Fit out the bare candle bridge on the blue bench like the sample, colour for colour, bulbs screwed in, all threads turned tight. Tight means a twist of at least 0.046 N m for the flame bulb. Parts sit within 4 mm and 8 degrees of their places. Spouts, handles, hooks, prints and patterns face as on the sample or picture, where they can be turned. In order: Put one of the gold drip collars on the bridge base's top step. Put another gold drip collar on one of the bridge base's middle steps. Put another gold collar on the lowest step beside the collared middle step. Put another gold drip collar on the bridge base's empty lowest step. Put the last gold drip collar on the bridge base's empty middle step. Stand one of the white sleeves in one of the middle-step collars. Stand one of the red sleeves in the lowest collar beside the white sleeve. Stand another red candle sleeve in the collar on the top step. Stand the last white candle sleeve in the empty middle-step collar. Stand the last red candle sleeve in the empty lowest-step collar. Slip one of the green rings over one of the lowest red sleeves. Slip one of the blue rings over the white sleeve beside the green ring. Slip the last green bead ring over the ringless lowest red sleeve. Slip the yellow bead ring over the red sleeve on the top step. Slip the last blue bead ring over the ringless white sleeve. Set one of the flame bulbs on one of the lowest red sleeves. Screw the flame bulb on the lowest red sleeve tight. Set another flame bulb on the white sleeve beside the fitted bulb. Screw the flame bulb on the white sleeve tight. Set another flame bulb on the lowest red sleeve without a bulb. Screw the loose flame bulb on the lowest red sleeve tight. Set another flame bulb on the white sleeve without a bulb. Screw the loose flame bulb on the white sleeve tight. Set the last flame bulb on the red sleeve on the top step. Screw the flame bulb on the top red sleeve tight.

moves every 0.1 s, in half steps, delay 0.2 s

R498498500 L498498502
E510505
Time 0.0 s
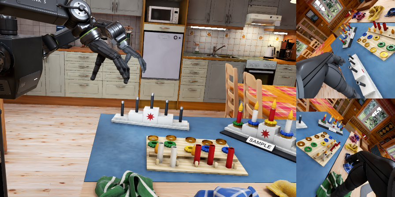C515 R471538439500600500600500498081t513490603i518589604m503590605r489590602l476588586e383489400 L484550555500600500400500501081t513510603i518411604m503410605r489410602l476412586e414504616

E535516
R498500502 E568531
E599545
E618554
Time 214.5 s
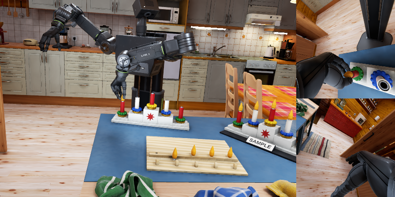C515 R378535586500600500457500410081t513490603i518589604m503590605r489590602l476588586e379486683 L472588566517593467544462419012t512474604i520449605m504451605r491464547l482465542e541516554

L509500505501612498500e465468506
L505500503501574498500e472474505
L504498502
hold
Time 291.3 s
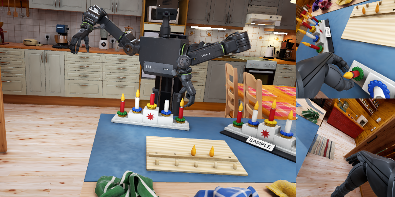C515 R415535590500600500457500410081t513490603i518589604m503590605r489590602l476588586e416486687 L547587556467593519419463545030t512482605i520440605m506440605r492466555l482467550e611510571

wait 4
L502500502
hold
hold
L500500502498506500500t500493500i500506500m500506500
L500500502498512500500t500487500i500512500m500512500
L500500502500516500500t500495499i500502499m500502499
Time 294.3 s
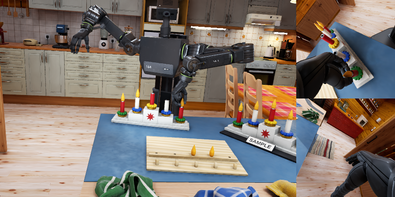C515 R415535590500600500457500410081t513490603i518589604m503590605r489590602l476588586e416486687 L546587556538592493591462483013t513474604i520447604m505449604r492464547l482465543e620523574

L505498512502662500500e466492477
L507498509502662500500e466488479
L507498509502662500500e462472481
L509498507500662500500e461458485
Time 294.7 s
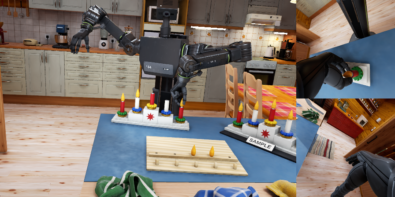C515 R415535590500600500457500410081t513490603i518589604m503590605r489590602l476588586e416486687 L546587556515593465537462415013t513474604i520447604m505449604r491464547l482465543e615521570

L510498505500658498500e461448489
L508498503500638498500e467454493
L508498503500612498500e476464496
L506498503500574498500e484478497
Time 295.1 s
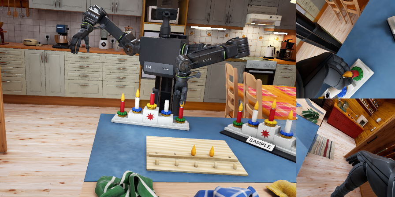C515 R415535590500600500457500410081t513490603i518589604m503590605r489590602l476588586e416486687 L546587556487592464470462413013t513474604i520447604m505449604r491464547l482465543e611516569

L504498504
hold
hold
hold
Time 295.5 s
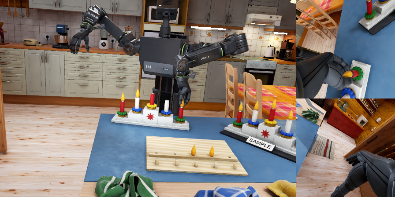C515 R415535590500600500457500410081t513490603i518589604m503590605r489590602l476588586e416485687 L547587556474593473437462432013t513474604i520447604m505449604r491464547l482465543e608512568

hold
L502498504500494500500t500492498i499503499
L500498504500486500500t500497500i500501500m500501500
L501498506500474500500t500501500i500499500m500499500
L499498506500462500500t500501500i500498500m500498500
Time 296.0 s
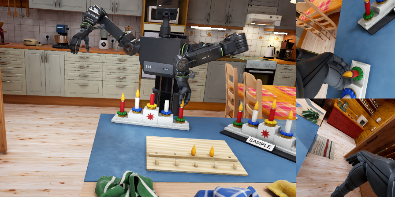C515 R415535590500600500457500410081t513490603i518589604m503590605r489590602l476588586e416485687 L547587556474593473437462432013t513474604i520447604m505449604r491464547l482465543e608512568

L496500504500442500500t500502499i500498500m500497500
L496500504500420500500t500502499i500497500m500497500e502498502
L494498502500390500500t500503499i500496500m500496500
L492498501500368500500t500503500i500497500
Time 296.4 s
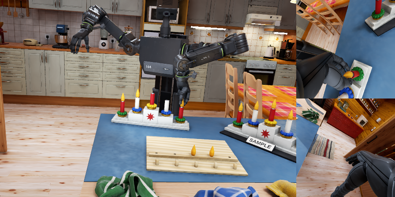C515 R415535590500600500457500410081t513490603i518589604m503590605r489590602l476588586e416485687 L547587557479593469450462422018t512477604i520446605m505447604r491464547l482465543e608512568

L490498499500352500500i500498500m500497500r500500501l500500501
L490498499500346500500t500502501i500498501m500497501r500500503l500501504e531528511
L492498497500342500500t500502501m500497501r500501503e539540515
L494500495500342502500i500498500r500502505l501502504e540544517
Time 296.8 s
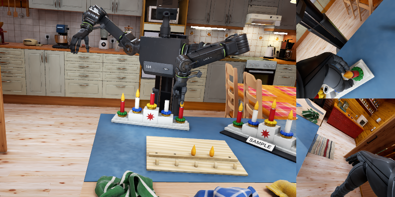C515 R415535590500600500457500410081t513490603i518589604m503590605r489590602l476588586e416485687 L546587556507593463516462409025t512480604i520442605m505443604r491464548l482465543e611513569

L495500492500340502500i500499500r500501503e544544520
L497500492500340502500r500500503l501501502
L501498492500340502500r500500502
L501498490500340502500l500500502
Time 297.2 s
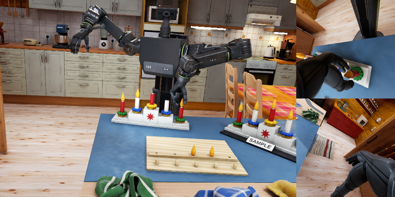C515 R415535590500600500457500410081t513490603i518589604m503590605r489590602l476588586e416486687 L546587556530592476573462443029t512481604i520440605m505440605r491466552l482467547e616519571

L503498492500340502500
L503498492500340502500r500500501e513502511
L507498493498340502500r500500501e507496507
L508498495498340502500e500492502
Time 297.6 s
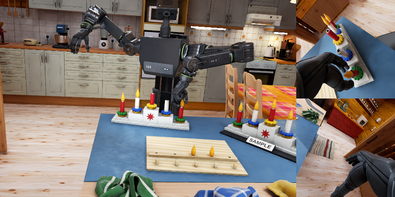C515 R415535590500600500457500410081t513490603i518589604m503590605r489590602l476588586e416486687 L546587555538592507591462518029t512482604i520440605m505440605r491466554l482468549e621522575

L510498497498340500500e496490496
L510498499498340500500e485486489
L510498501498340500500e477482484
L510498503498340500500e470478480
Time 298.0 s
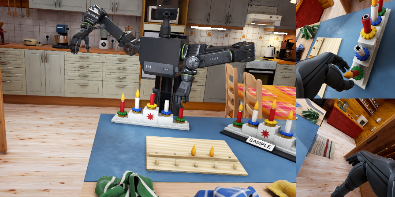C515 R415535590500600500457500410081t513490603i518589604m503590605r489590602l476588586e416486687 L547587555519592533546462580029t512482604i520440605m505440605r491466555l482468550e622521576

L510500505498340500500e462460479
L511500507500344500500e454448480
L509498507500362498500e452446482
L507498507500384498500e459456485
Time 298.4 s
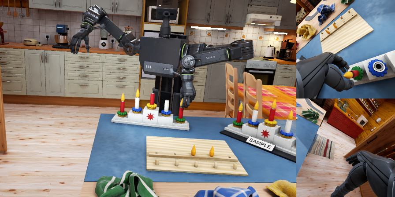C515 R415535590500600500457500410081t513490603i518589604m503590605r489590602l476588586e416485687 L547587555487593536469462587029t512482604i520440605m505440605r491466555l482468550e618518573

L504498506498422498500e471472490
hold
hold
hold
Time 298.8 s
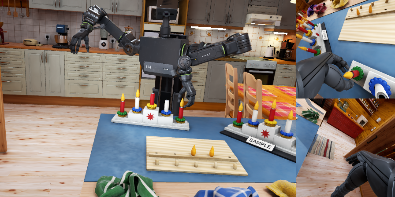C515 R415535590500600500457500410081t513490603i518589604m503590605r489590602l476588586e416486687 L547587556468593519420463547029t512482604i520440605m505440605r491466555l482468550e612511571

hold
hold
L500498502500506500500t500497500i500503500m500502501
L500498500500512500500t500491500i500508500m500507501
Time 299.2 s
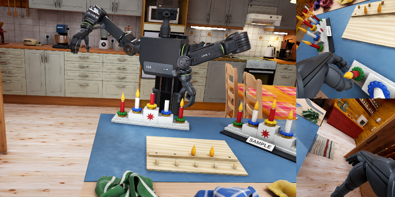C515 R415535590500600500457500410081t513490603i518589604m503590605r489590602l476588586e416486687 L548587556467593518418463544029t512482604i520440605m505440605r491466555l482468550e611510571

L500498500500516500500t500488500i500512500m500511500
L500500500500520500500t501496499i500502499m500502499
L500500500500522500500t501493498i499502499m500501498r500500499l501499499
L502500500500526500500t502488496i499502498m500501498r500500498l501500498
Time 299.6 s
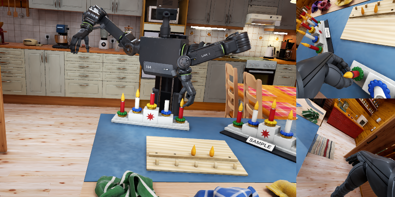C515 R415535590500600500457500410081t513490603i518589604m503590605r489590602l476588586e416486687 L547587556468593519421463549015t512476605i520448606m505448605r491466555l482468550e611510571

L500500498500544500500
L500500496500566500500t501487496i499505499m500504499r500500498l501500498e513504507
L498500494500600500500r500500498l501500498
L496500494500628500500m500504499r500500498e529512516
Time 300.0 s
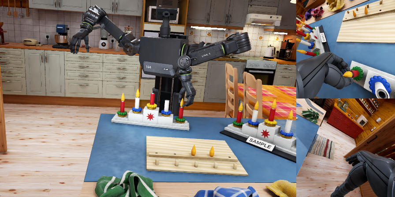C515 R414535591500600500457500410081t513490603i518589604m503590605r489590602l476588586e416486687 L547587556474593526434463565014t513474604i520448605m505448604r491466553l483467548e613511571

L494500495500648500500r500500498l500500498
L492500497500656500500r500500498l500500498e540542517
L492500499500660502500r500500498e540554517
L492500501500660502500e533554513
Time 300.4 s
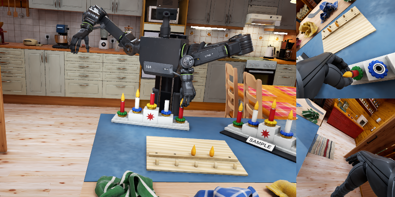C515 R415535591500600500457500410081t513490603i518589604m503590605r489590602l476588586e416486687 L547587556494593537483462591013t513474604i519448605m505448604r492466551l483467546e616513573

L492500501498662502500r500499498l500499499e521544508
L492498503498662502500e510530503
L493498507498662502500
L493500509500660502500
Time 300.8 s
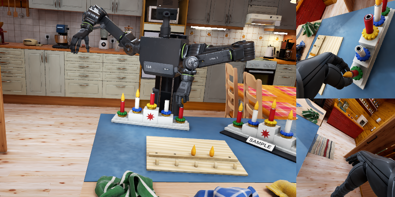C515 R415535591500600500457500410081t513490603i518589604m503590605r489590602l476588586e416485687 L546587555527592527565462565013t513474604i519448605m505449604r492465549l482466544e622521575

L495500508500662502500r500499499l500499499
L497500510500662502500
L499498510500662502500e472498478
L501498512500662500500e468488477
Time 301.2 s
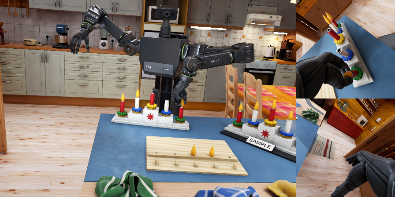C515 R415535590500600500457500410081t513490603i518589604m503590605r489590602l476588586e416486687 L546588556538593497592462493013t514474604i519448605m505449604r492464548l482466543e620523574

L503500512502662500500e464486475
L505500512502662500500e460484475
L507500509502662500500t499488497e460482477
L507500507500662500500e462470481
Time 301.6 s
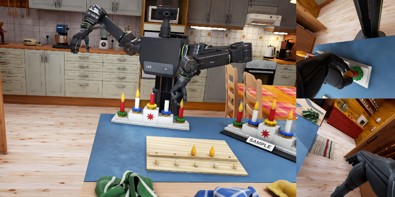C515 R415535590500600500457500410081t513490603i518589604m503590605r489590602l476588586e416485687 L546588556522593469555462425013t514474604i519448605m505449604r492464547l482465543e616522571

L508500505500662498500e458460483
L510500505500658498500e461450489
L508500503500640498500e467456493
L508498501500612498500e474464496
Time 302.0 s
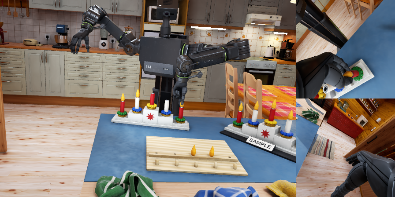C515 R415535590500600500457500410081t513490603i518589604m503590605r489590602l476588586e416485687 L546588556494592462488462408013t513474604i519448605m505449604r492464547l482465543e612518569

L506498501500574498500
Lt498489496
L502500504500518498500
hold
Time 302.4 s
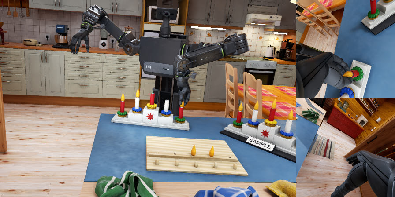C515 R415535590500600500457500410081t513490603i518589604m503590605r489590602l476588586e416486687 L547588556474593472439462431013t513474604i519447605m505449604r492464547l482465543e608512568

hold
hold
L500500504500494500500t499491498i500504499m500503499
L500500504500486500500t500497500i500501500m500501500
L500500504500474500500t500501500i500499500m500499500
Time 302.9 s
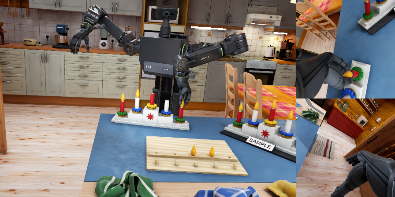C515 R415535590500600500457500410081t513490603i518589604m503590605r489590602l476588586e416486687 L547588556474593473436462433013t512474604i519448605m505449604r492464547l482465543e608512568

L498500504500462500500t500501500i500498500m500498500
L496500504500442500500t500502499i500497500m500497500
L494498504500420500500i500497500m500497500e502498502
L494498502500392500500t500505499i500495500m500494500r500501501l500500501
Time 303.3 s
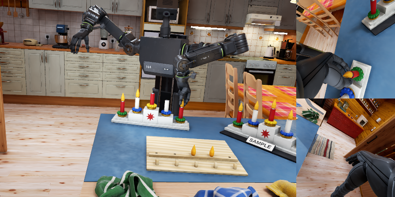C515 R415535590500600500457500410081t513490603i518589604m503590605r489590602l476588586e416486687 L547588557478593470446463424017t512476605i520446605m505448604r492464547l482465543e608513568

L492498501500368500500t500505500i500495500m500494501r500501504l500501503e511498507
L492500501500354500500r500501503e519512508
L490498499500348500500r500502504l501501505e533528511
L492498497500346500500r500502503e537540513
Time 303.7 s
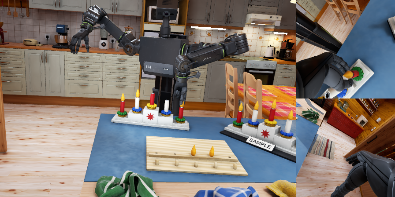C515 R415535590500600500457500410081t513490603i518589604m503590605r489590602l476588586e416486687 L546588556495593463487462408025t512480604i520442605m505442604r492465549l482466544e609512569

L494498495500344502500m500499500e542546517
L495500492500344502500r500500502
L497500492500344502500l500500501e538534521
L499498492500344502500e534522521
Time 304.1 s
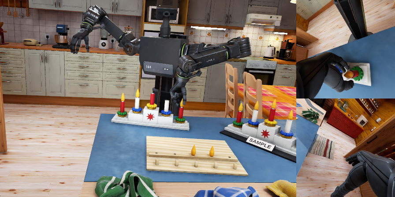C515 R415535590500600500457500410081t513490603i518589604m503590605r489590602l476588586e416486687 L546588556524592470558462428029t512482604i520440605m505440605r492467553l482467549e614517571

L501498492500344502500r500500501e528516520
L503498492500344502500l500501501e521508516
L505498492500344502500e515504513
L507498493500342502500r500499501e511500509
